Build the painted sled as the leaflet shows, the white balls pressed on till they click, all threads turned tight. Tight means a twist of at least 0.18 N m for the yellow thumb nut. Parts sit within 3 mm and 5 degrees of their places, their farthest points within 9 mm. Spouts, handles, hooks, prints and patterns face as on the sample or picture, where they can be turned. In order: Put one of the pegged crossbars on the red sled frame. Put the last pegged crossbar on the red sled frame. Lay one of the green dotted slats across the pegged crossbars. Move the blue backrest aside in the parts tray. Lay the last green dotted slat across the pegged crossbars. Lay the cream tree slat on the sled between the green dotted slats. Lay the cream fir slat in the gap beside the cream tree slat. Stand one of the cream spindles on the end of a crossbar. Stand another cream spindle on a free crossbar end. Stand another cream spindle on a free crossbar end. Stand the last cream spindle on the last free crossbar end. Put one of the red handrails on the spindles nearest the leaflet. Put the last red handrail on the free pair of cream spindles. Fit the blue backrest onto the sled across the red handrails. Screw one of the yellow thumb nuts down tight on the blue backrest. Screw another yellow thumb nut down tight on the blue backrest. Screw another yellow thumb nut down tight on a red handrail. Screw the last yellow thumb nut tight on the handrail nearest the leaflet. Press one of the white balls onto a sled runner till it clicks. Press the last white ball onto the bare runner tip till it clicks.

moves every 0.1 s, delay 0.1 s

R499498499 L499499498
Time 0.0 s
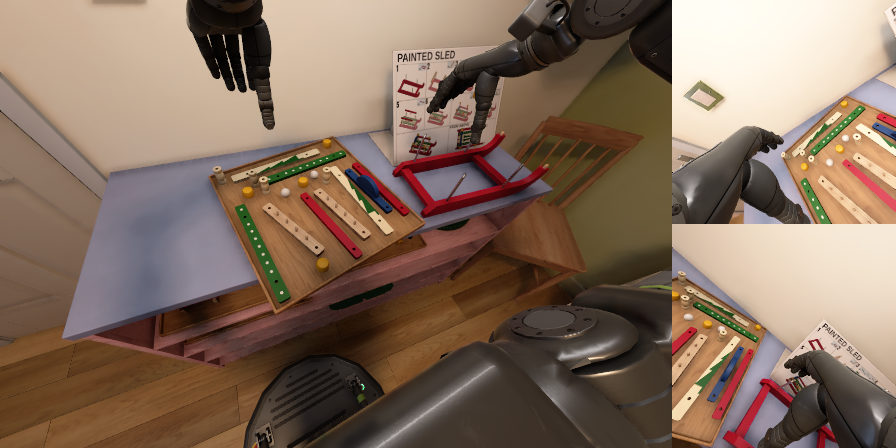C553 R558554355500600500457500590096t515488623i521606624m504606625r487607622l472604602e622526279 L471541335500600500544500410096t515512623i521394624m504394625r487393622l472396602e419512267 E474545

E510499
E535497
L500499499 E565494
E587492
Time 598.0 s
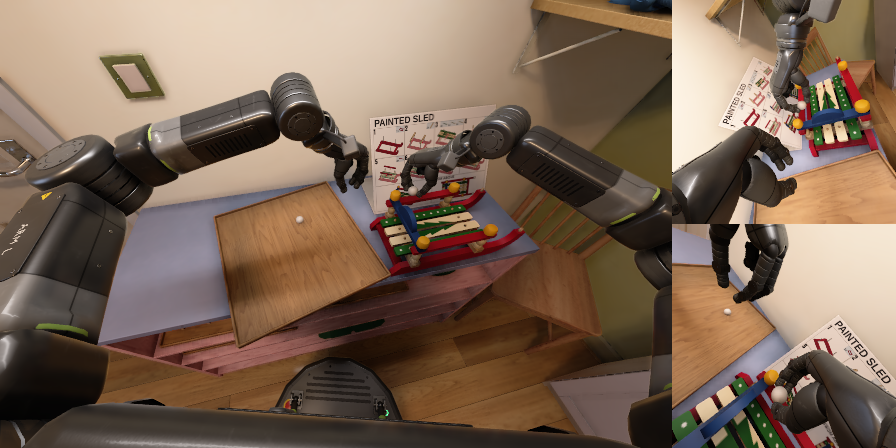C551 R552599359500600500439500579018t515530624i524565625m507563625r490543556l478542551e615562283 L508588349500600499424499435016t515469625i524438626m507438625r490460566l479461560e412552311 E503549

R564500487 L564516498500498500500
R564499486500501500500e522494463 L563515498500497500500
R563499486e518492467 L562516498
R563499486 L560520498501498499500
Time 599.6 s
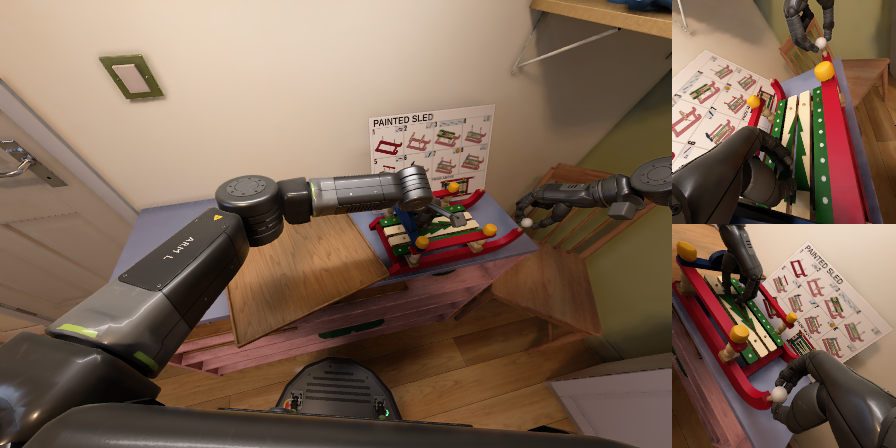C551 R624614345500600500440500580018t515530624i524564625m507562625r490543556l478542551e632561251 L556625349500600499428500430016t515469625i524438626m507438625r490460566l479461560e461569313 E503549

hold
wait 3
R498498499 L498498499
R497498499 L497498499
hold
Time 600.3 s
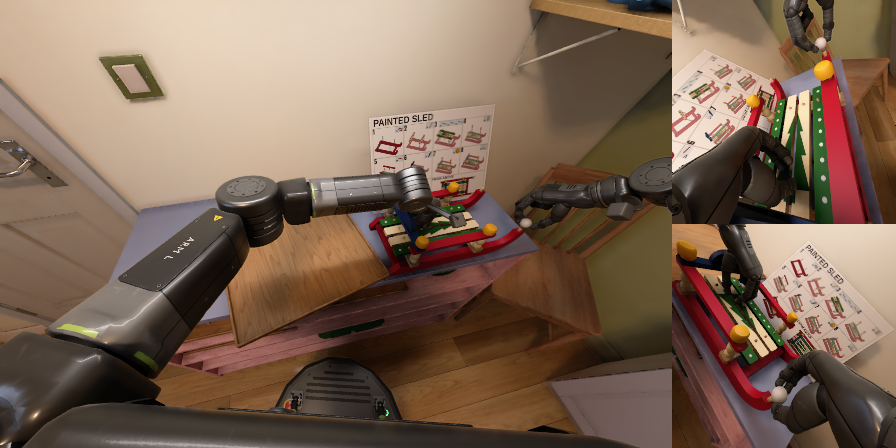C551 R623614345500600500440500580018t515530624i524564625m507562625r490543556l478542551e632561251 L556625349500600499428500430016t515469625i524438626m507438625r490460566l479461560e461569313 E503549

L498499499
R499498499
Rt502510498i499494498
hold
L498501499
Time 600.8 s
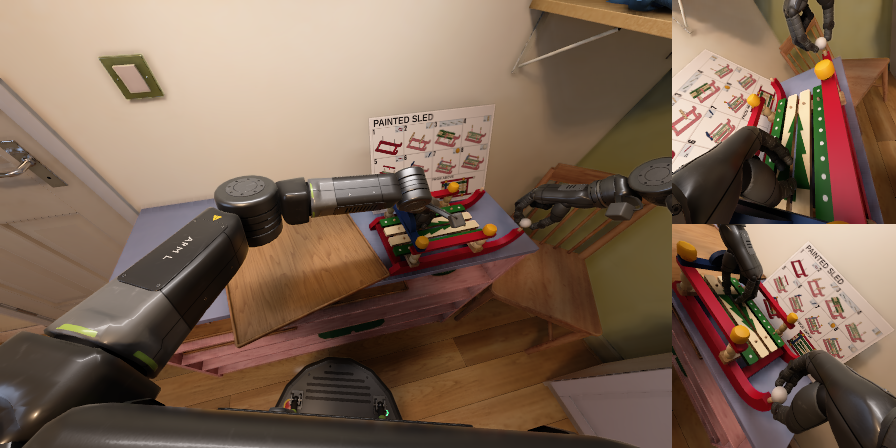C551 R623614345500600500440500580018t515530624i524564625m507562625r490543556l478542551e632561251 L556625349500600499428500430016t515469625i524438626m507438625r490460566l479461560e461569313 E503549

L498503498
L497506498
L497509498
L497511498t500501500
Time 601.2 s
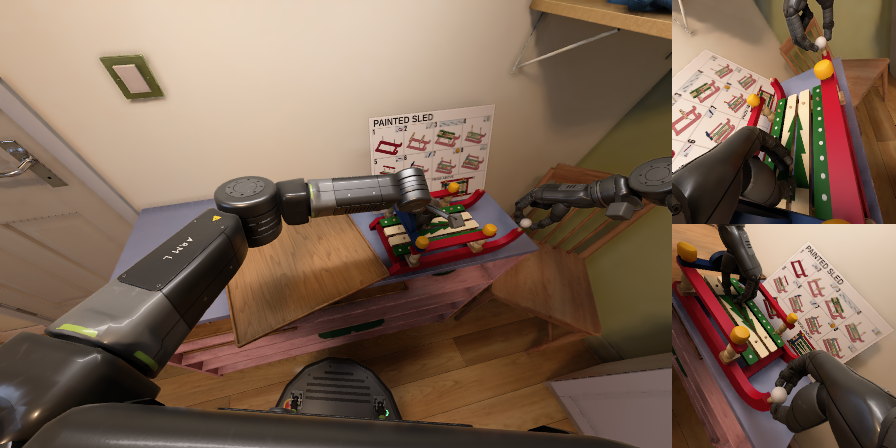C551 R623614345500600500440500580018t516530625i524564625m507562625r490543556l478542551e632561251 L556625349500600500428500430015t515468624i524438626m507438625r490460566l479461560e461570313 E503549

L496513497
L496514498
Rt501512497m499496499 L496515498t501502500
hold
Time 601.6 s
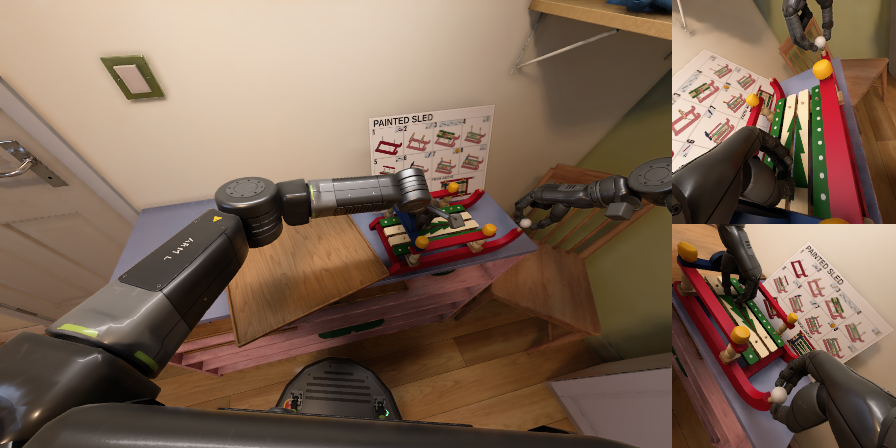C551 R623614345500600500440500580018t516530625i524564625m507562625r490543556l478542551e632561252 L556626349500600499428499431014t514467624i524438626m507438625r490460566l479461560e461570313 E503549

Lt502503501m499499501
L495515498
Rt500508498i499496499m500497499
Rt500507498 Lt503504501m500498501
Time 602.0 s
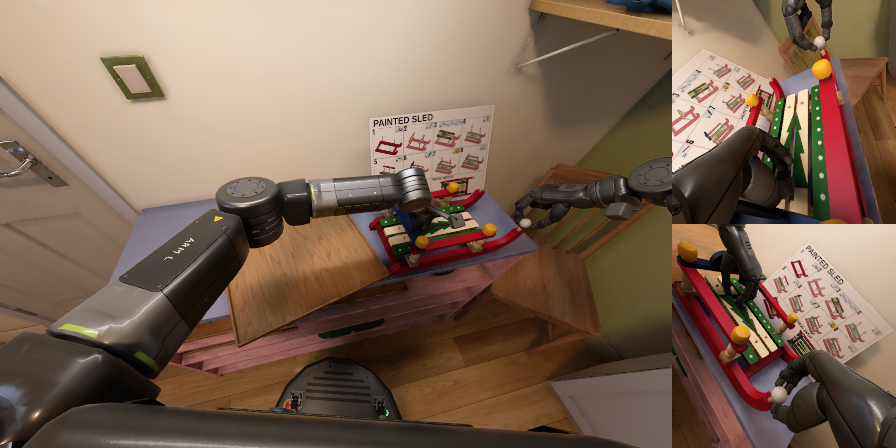C551 R623614345500600500440500580018t516530625i524564625m506562626r490543556l478542551e632561252 L556626349500600499428499431014t514467624i524438626m506438625r490460566l479461560e461570313 E503549

hold
R500502500 L496516499
R500504500 Lt504505501
R499504500 L495516498t504505501m501498501
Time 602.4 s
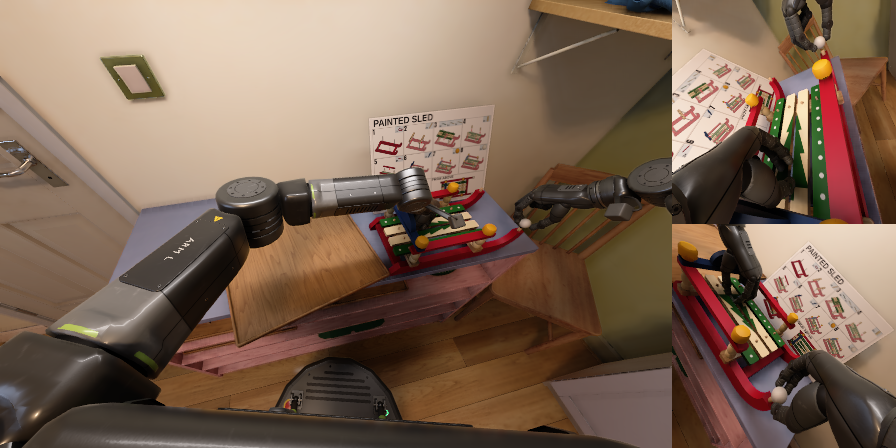C551 R623615345500600500440500580019t515530624i524564625m506562626r490543556l478542551e632561252 L556626349499600499428499431014t514467624i524438626m506438625r490460566l479461560e462570313 E503549

R499502501
R499502501 Lt504506501
R499502501 Lt504506502
R499502500t500509498 Lm500497502
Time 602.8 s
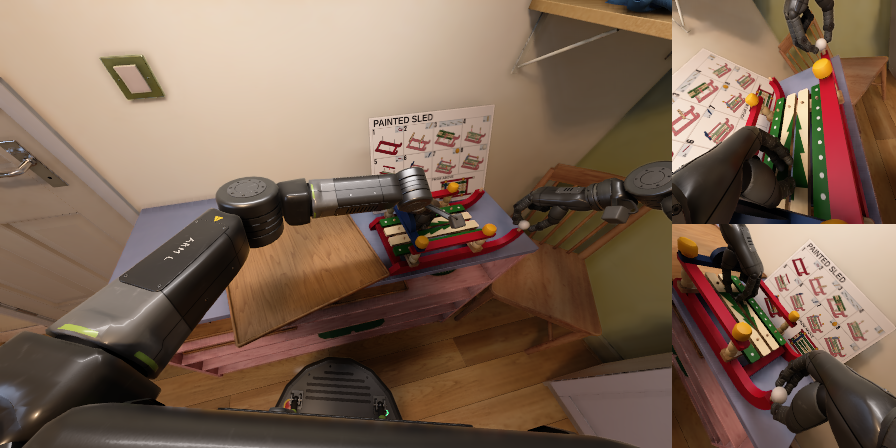C551 R623616345500600500440500580019t515530624i524564625m506562626r490543556l478542551e632562252 L556626349499600499428499431014t514467624i524438626m506438625r490460566l479461560e461570313 E503549

R499502500 Lt505507502
R499505500
R499506501i499495498 Lt505508502
R499504501
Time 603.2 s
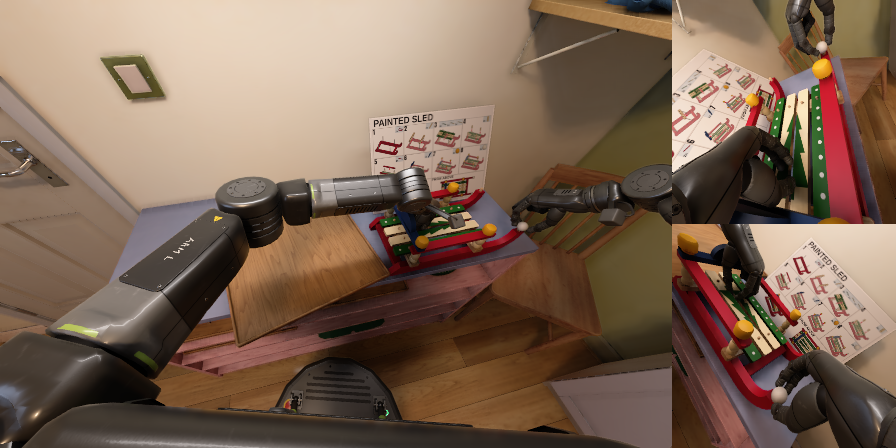C551 R624618345500600500440500580019t515530624i524564625m506562626r490543556l478542551e632562252 L556625349499600499428499431014t514467624i524438626m506438625r490460566l479461560e461570313 E503549

Rt501510497m500496498 Lt505509502
hold
hold
Lt506510502m500497502
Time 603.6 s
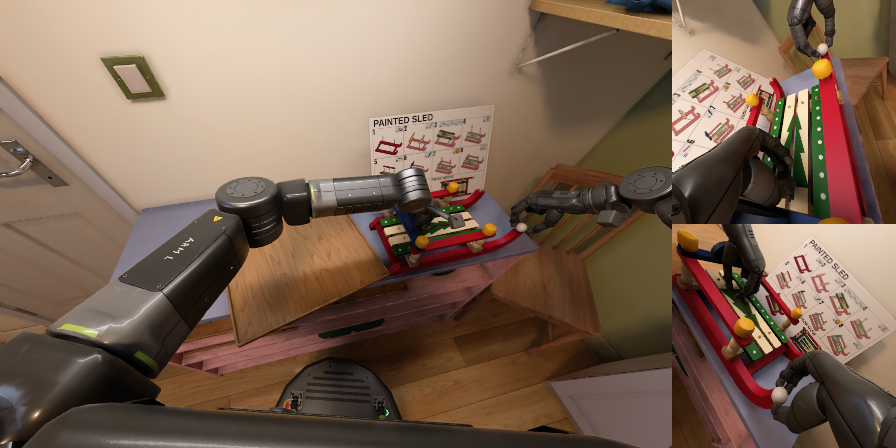C551 R624619345500600500440500580018t515530624i523564625m506562625r490543556l478542551e632562252 L556625349499600499428499431014t514467624i524438626m506438625r490460566l479461560e461570313 E503549

hold
R499500502 Lt506511502
Lm500496502
Rt501511497
Lt506511502
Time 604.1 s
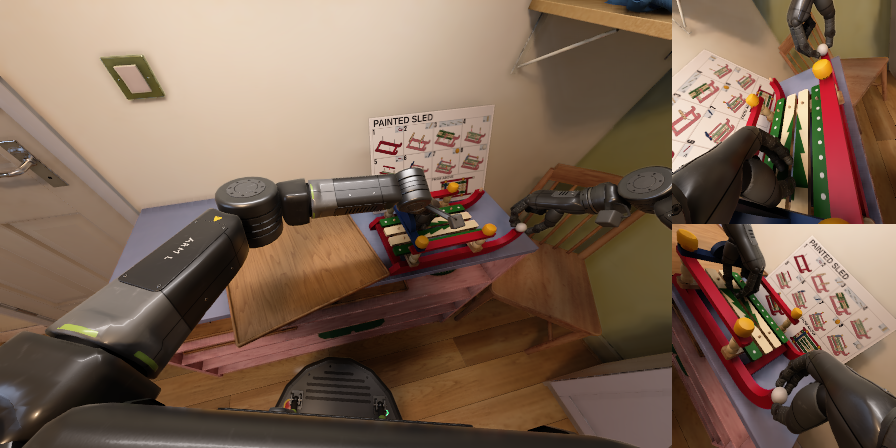C551 R623619345500600500440500580018t515530624i523564624m506562625r490543556l478542551e631563252 L556625349500600500428499431014t514467624i524438626m506439625r490460566l479461560e461570313 E503549

hold
Lt507512502
Rt501508498i500497499m500498499 Lm501495502
Rt500502500i500499500m500499500
R499499501t500499500i500501500m500501500 Lt507512502
Rt500499500i500502500m500502500 Lt507513502m500494502
R499499501t500498500i500503500m500503500
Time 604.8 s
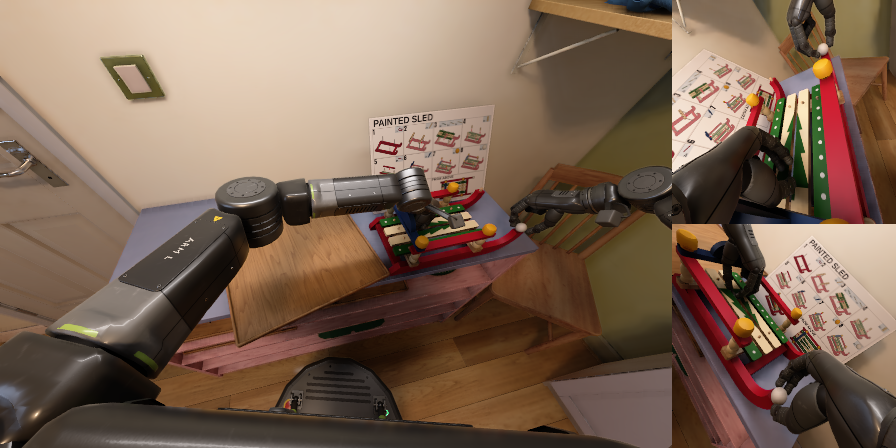C551 R623619345500600500440500580021t515528625i524564625m506562625r490543556l478542551e631563252 L556625349499600500428499431015t515467624i524438626m507439625r490460566l479461560e461570313 E503549

Rt500498500i500503500m500503500
Rt500497500m500503500 Lt507513502
Ri499500500
Ri500500501m500504500r500498502l500499502 Lt507514502
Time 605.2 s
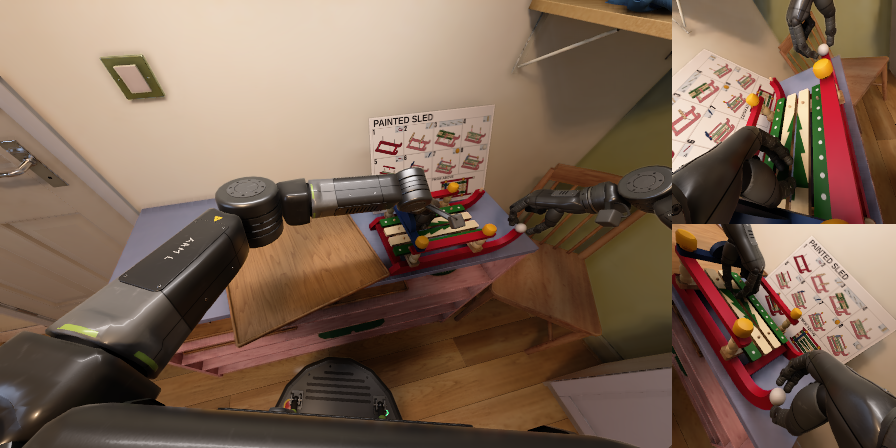C551 R623619346500600500440500580027t515525625i524568625m506566625r490543556l478542551e631563252 L556625349499600500428499431015t515468624i524438626m506438625r490460566l479461560e461570313 E503549

Ri500501501r500499504l500499503
Rr500498507l501498506
R499498500i500501500l500499504
R499496500i500501500r500500504l500500503 Lm500494503
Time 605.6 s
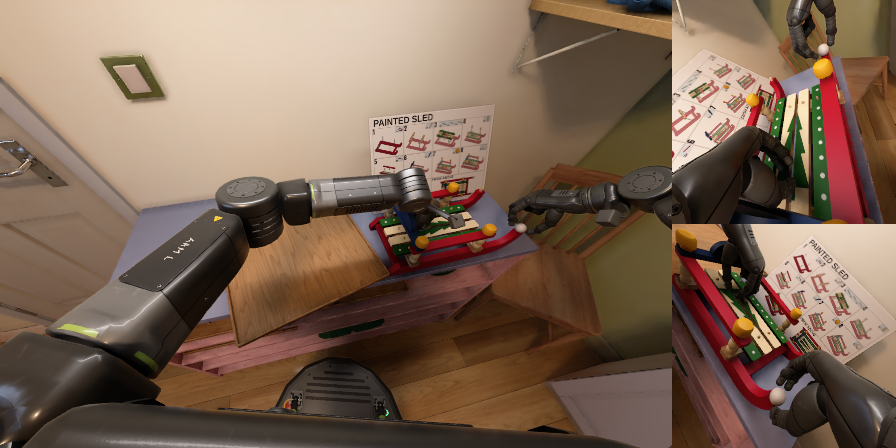C551 R623619345500600500440500580030t515524625i523568626m506569625r490541561l478540555e631563252 L556626349499600500428499431015t515468624i524438626m506438625r490460566l479461560e461570313 E503549

R499491500r500500502l500500502
R499487501r500500502 Lt507514503
R497484503r500500502
R494486506r500500502l500500501 Lt507515503
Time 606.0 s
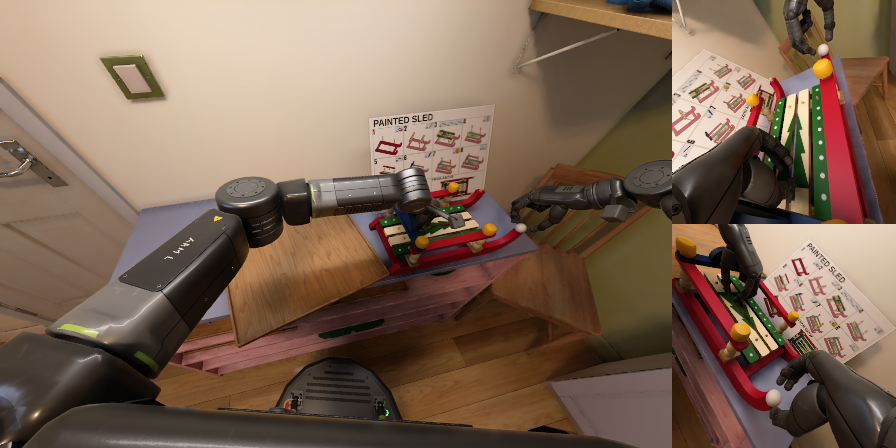C551 R623615346500600500440500580030t515524625i523569626m506569625r490541564l478540558e632562252 L556625349499600500428499431015t515468624i524438626m506438625r490460566l479461560e461570313 E503549

R490492509r500499501
R489499511r500499501
R491501509 Lt507516502
R494500505l501499501 L496517497m500495502
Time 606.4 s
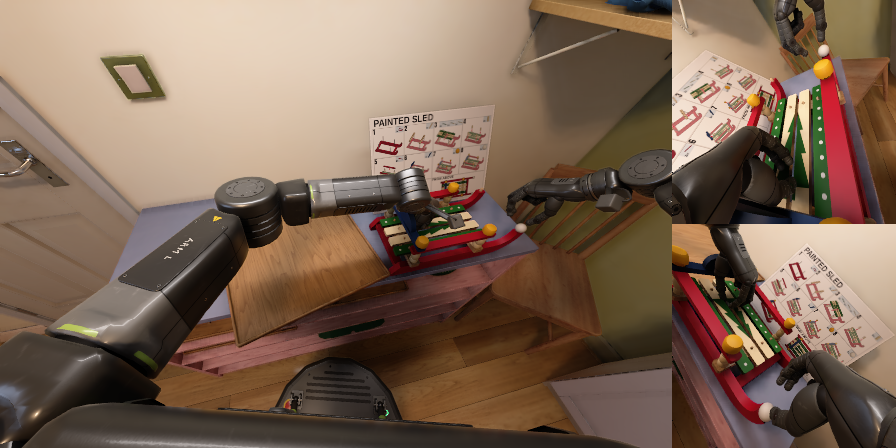C551 R620613349500600500440500580030t515524625i523569626m506569625r490540566l478540559e631562255 L556625349500600500428500431016t516468624i524438626m506437626r490460566l479461560e461570313 E503549

Lt506516502
R499500501 Lm500496502
hold
hold
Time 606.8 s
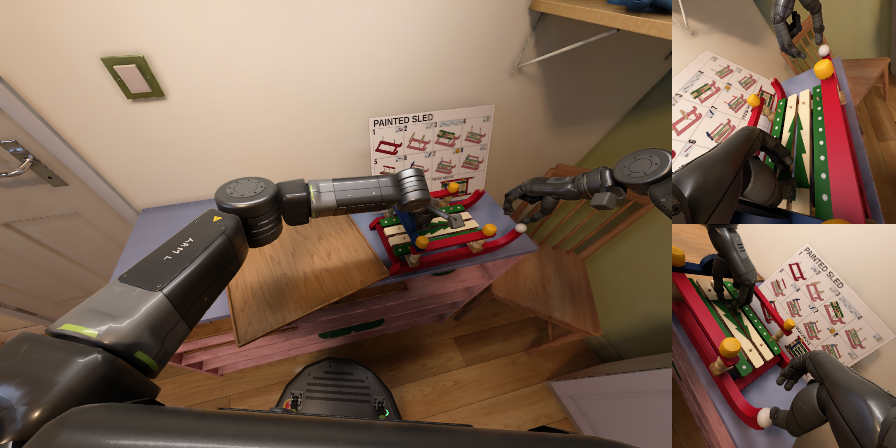C551 R619613350500600500440500580030t515524625i523569626m506569625r490540566l479539560e630562256 L556625350500600500428500430017t516469624i524438625m506436626r490460566l479461560e461570313 E503549

Li500499500
Lt505515502m501497502
Lm501497501
hold
Lm500497501
R500499499 Lm500498501
Lt504514502
hold
Lm500499501
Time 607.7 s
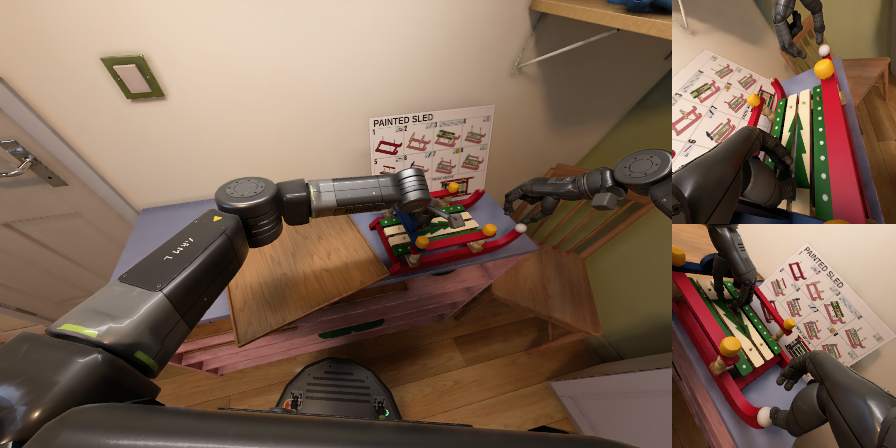C551 R619613350500600500440500580030t515524625i523569626m506569625r490540566l479539560e630562256 L556625349500600500428500430017t516469624i524438625m506436625r490460566l479461560e461570313 E503549

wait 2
R499500500
R500501499500499500500 Lt503513502m500500501
R500503499
R500504498 Li500501500
R500505498
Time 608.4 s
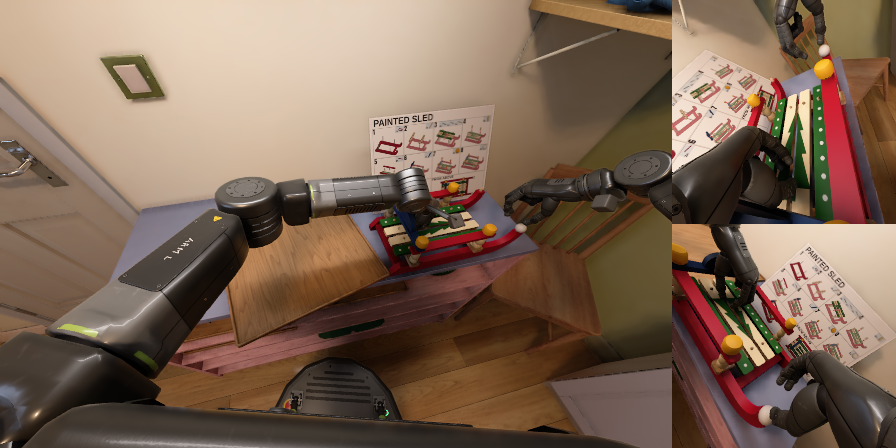C551 R619614349500600500439500579030t515524625i523569626m506569625r490540566l479539560e630563256 L556625350500600500428500430017t516469624i524438625m506437626r490460566l479461560e461570313 E503549

R501505498 Lt503512502
R501506498
R501507498 Lm500500501
R500508498t501501500 Li500499500m500501501
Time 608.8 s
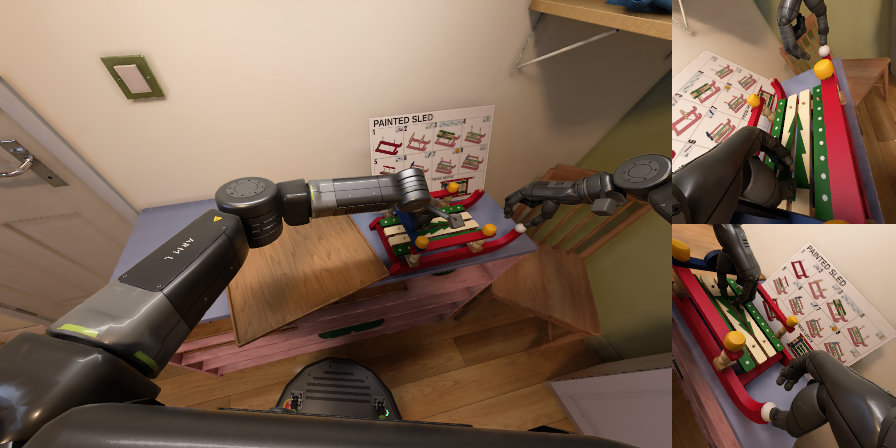C551 R620615349500600500439500579031t514523625i523569626m506569625r490540566l479539560e631563255 L556625350500600500428500430017t516469624i524438625m506437626r490460566l479461560e461570313 E503549

R500509498 Lt503511502
R500511498
R501513498 Lm501501500
R501515497 Lt502511501
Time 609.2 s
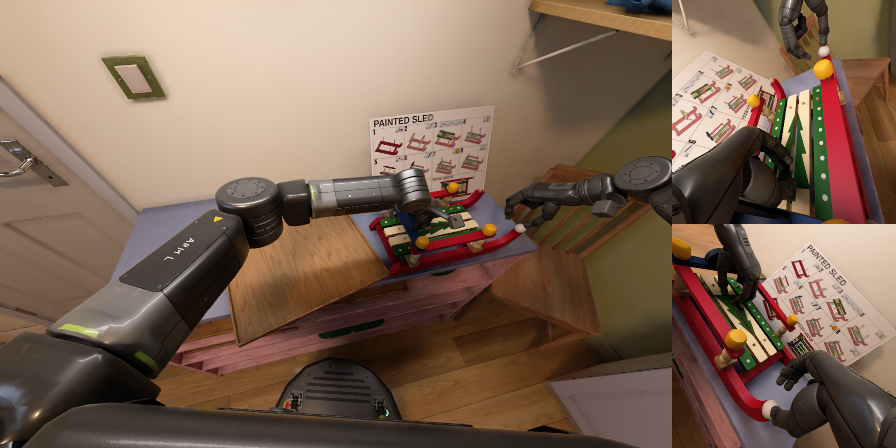C551 R621615349500600500439500579029t514526624i523569626m506569625r490540566l479539560e631563255 L556625350500600500428501430017t516469624i524437625m506437626r490460566l479461560e462570314 E503549

R501517497t501498501 L496518497
R500519497t501496501
R500521497t502494502 Lt502510502
R501523497t502493502 Lm500499501
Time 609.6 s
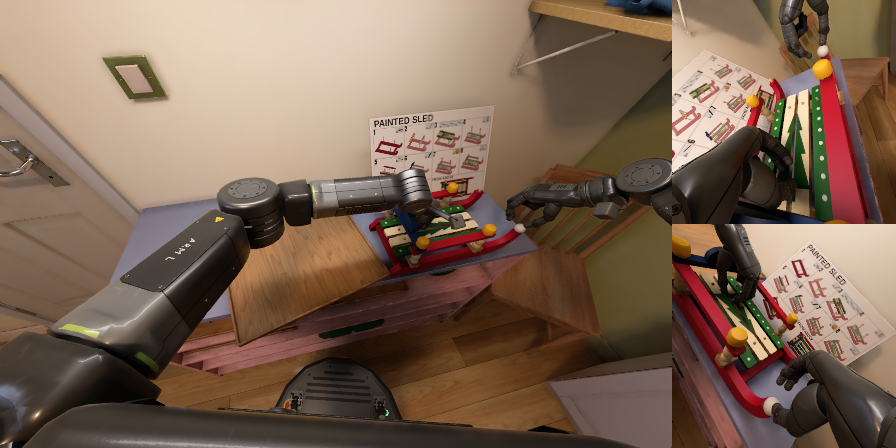C551 R622616348501600501439500580025t515529622i523569626m506569625r490540566l479539560e632563255 L556626350500600500428500430016t515469624i523438625m507439625r490460566l479461560e463570314 E503549

R501525497t502491503 Lt502509502
R499501502499500500500t501492503
R499501503t501490503 L496518500
Rt501490503 Lt502509502m499499501
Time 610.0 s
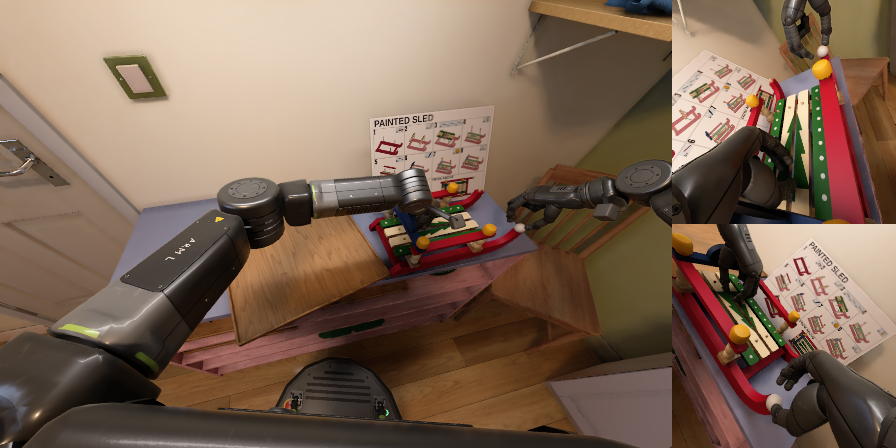C551 R622616348501600499439502579030t516524625i523569626m506570625r490540566l479539560e631563255 L556625349500600500428500430016t515469624i523438625m507439625r490460566l479461560e463570314 E503549

Rt500499500 L495518499m499498501
Rt499503499 Lt502507502i501499501
Rt499505499 Lm500497501
R498497502t499504499 Li501499501
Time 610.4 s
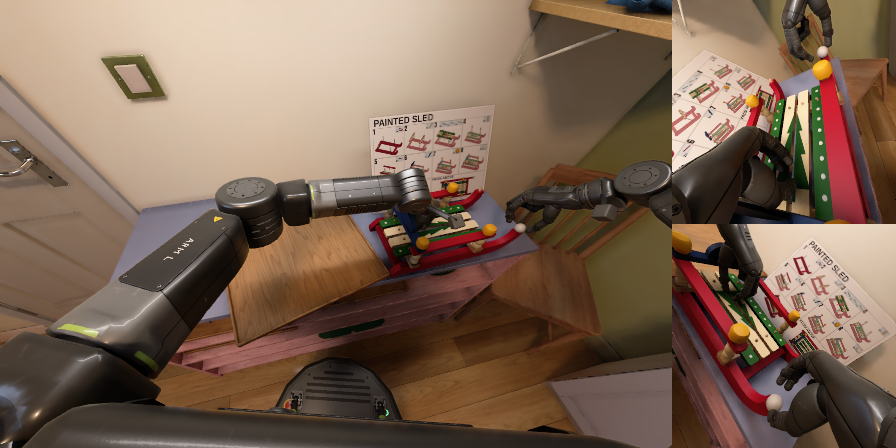C551 R622617347501600500439501579034t516521625i523569626m506570625r490540566l479539560e631563254 L556625349500600500428500431016t515470624i524438625m506439625r490460566l479461560e461570314 E503549

R494491507501499500500
R492486510t500503499 Lt501507502m500497501
R493488508500499501500t500503499 Lt501506502i500498501
R497494504t500501500 Li500498500
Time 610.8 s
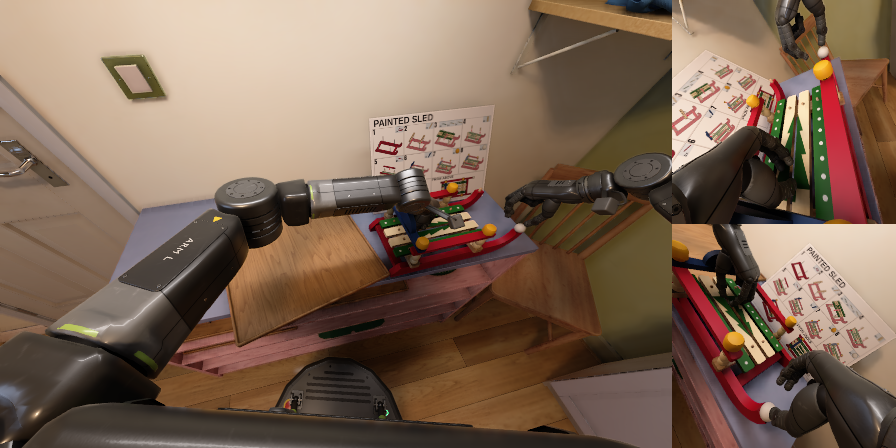C551 R620613350500600501438500579030t515524624i523569626m506570625r490540566l479539560e631563256 L556625349501600500428500430017t515469624i524439626m506438625r490460566l479461560e461570314 E503549

R500498502 L496518499i500498500m501498500
R500499501 Li500498500
Li500498500
hold
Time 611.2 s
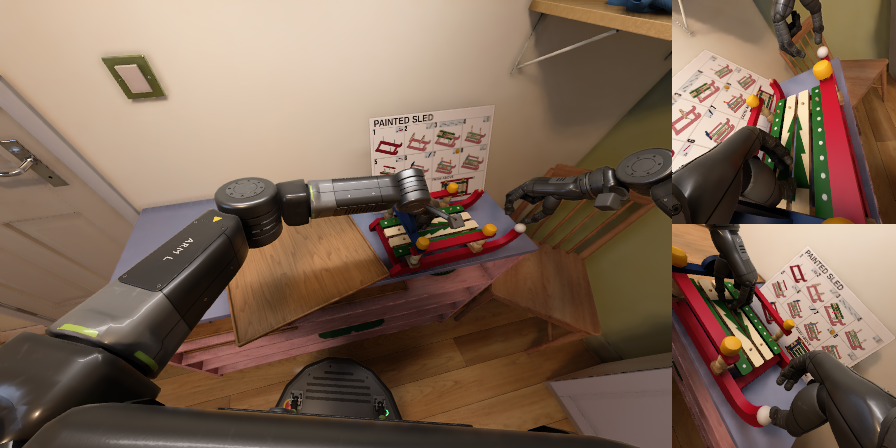C551 R620612350500600500438500579030t515524624i523569626m506570625r490540566l479539560e631563257 L556625349501600499428500431017t515469625i524438626m507436625r490460566l479461560e461570314 E503549

L496517500
Lt501507501m500500501
hold
Lm500501500
L496517499i500500501
R499501502
Lt501505502m500500501
Li500499500
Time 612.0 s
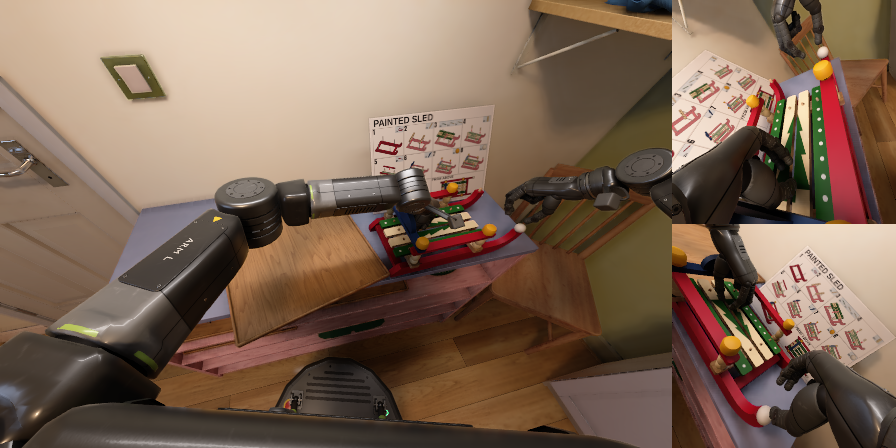C551 R620613350500600500438500579030t515524624i523569626m506570625r490540566l479539560e630563256 L556625349501600500428500431018t515470624i524438626m507437625r490460566l479461560e461570313 E503549

Lt501504501
L496517499m499501500
R500500501
Lt501504501
L496514500i501500500
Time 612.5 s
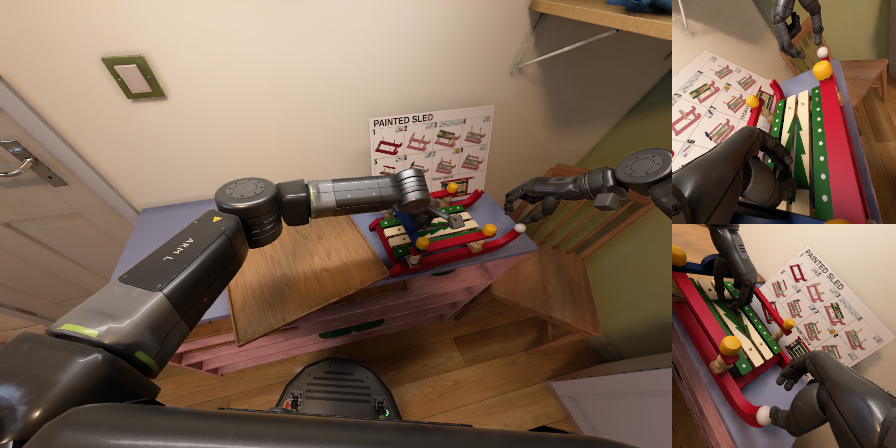C551 R620613350500600500438500579030t515524624i523569626m506570625r490540566l479539560e630563257 L556625349501600500428500431017t515470624i523437625m506438625r490460566l479461560e461570313 E503549

L498510502
L500504503t501503501
L501499504t501502501m501499500
L501494503
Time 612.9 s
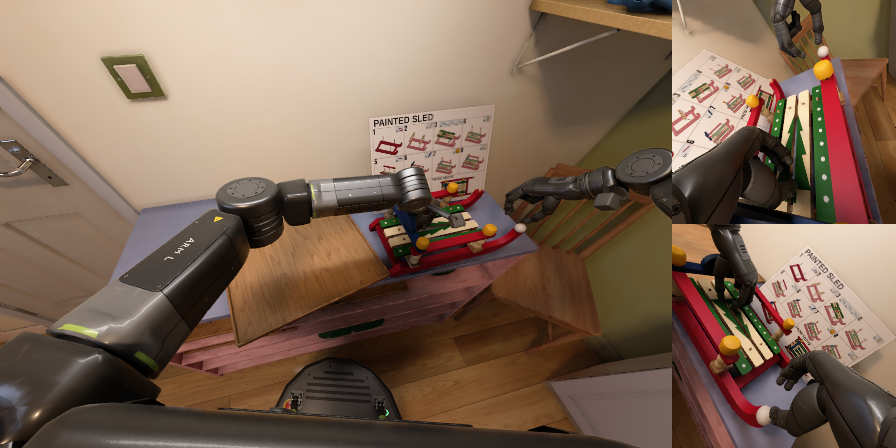C551 R620613350500600500438500579030t515524624i523569626m506570625r490540566l479539560e630563256 L556625349500600499428499431018t516471625i524438625m506439625r490460566l479461560e462570313 E503549

L500489501t500499500i499500500
L500489499t499497500
Lt499497499
Lt499497499
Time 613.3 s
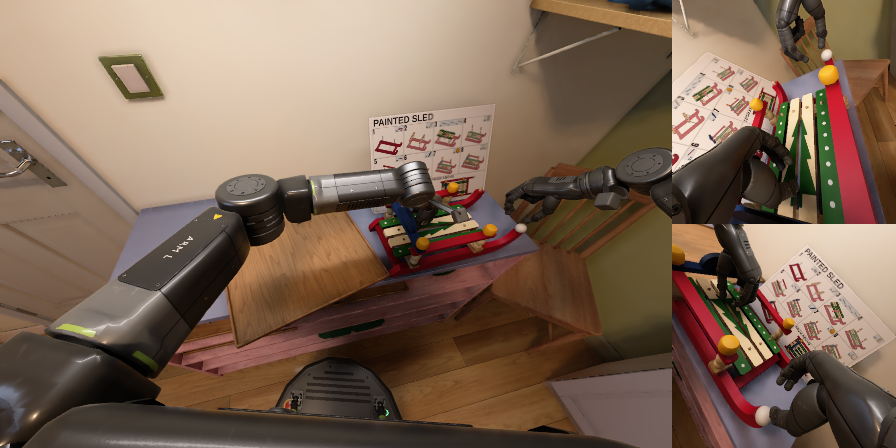C551 R619613350500600500438500579030t515524624i523569626m506570625r490540566l479539560e630563256 L556622350500600499428499430019t516472625i524438625m507438625r490460566l479461560e462568313 E503549

hold
hold
hold
R498497499 L498497499
R498487499 L498487499
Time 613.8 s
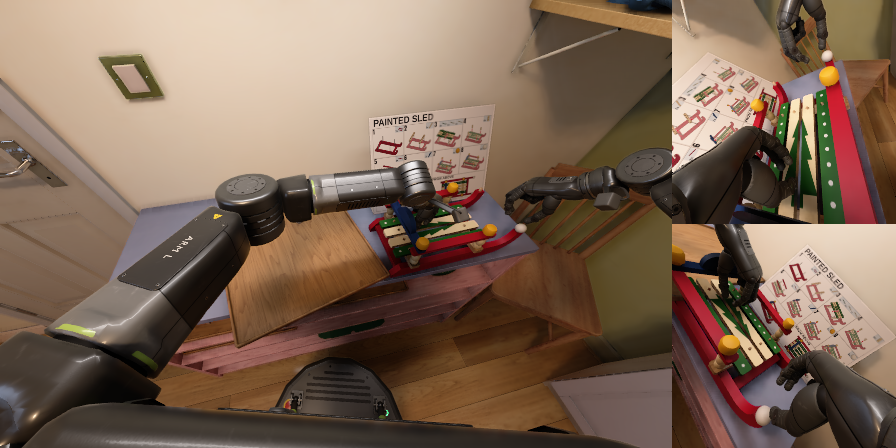C551 R619613350500600500438500579030t515524624i523569626m506570625r490540566l479539560e630563256 L557622350500600499428500430016t515469624i523438625m507438625r490460566l479461560e462568313 E503549

R497475499 L498474499
R488463501 L495459499
R475457502 L488449499500501500500e489472506
R456463505 L475443500e476464508
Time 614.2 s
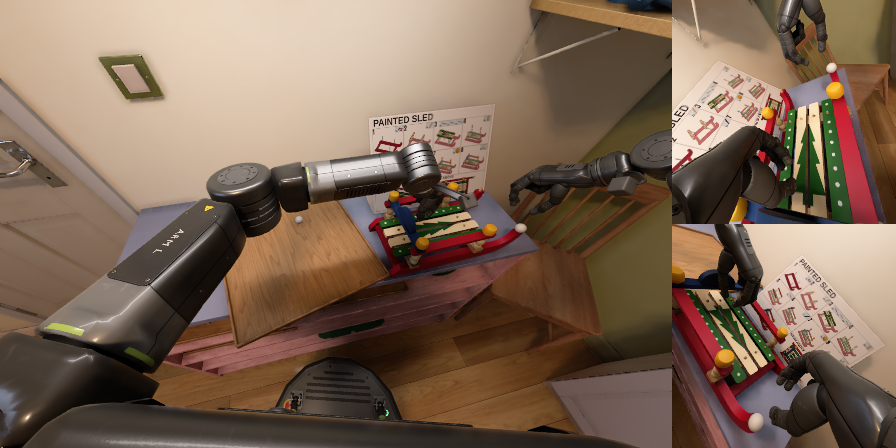C551 R616602350500600500438500579030t515524624i523569626m506570625r490540566l479539560e630561256 L555610350500600500428500430016t515469624i523438625m507438625r490460566l479461560e460564314 E503549

R441475507 L462445500500502500500e465465508
R433490509 L449454500500502500500e454475506
R431499509 L440465500500503500500e445484502
R431504508 L435475499
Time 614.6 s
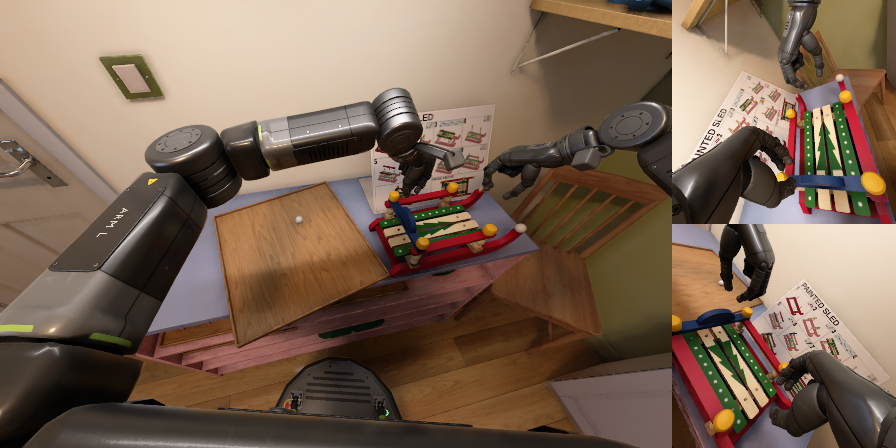C551 R593594353500600500438500579030t515524624i523569626m506570625r490540566l479539560e629559261 L539589350500600500426501432016t515469624i523438625m507438625r490460566l479461560e446551317 E503549

R432505508 L432482499499503500500
R432507508e483506530 L430486499499503501500
R432507508e479504534 L429487500499503501500
R433506508e475504535 L431487500500503500500e443498479
